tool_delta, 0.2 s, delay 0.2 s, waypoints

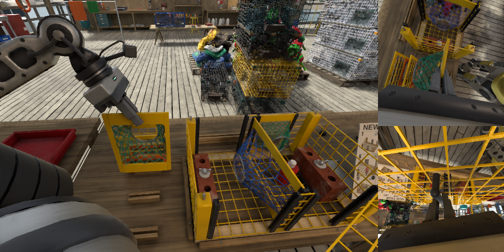R 468 272 -91, -24 69 68, -85 19 -49, 11. L -129 241 336, 47 88 2, 9 -3 -100, 5. Base. Head 40 38. Camera 1349, 0 62 79, 100 0 0

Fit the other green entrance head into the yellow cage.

R499500498500500500489 L591521457500504501495 B500500500 E499500
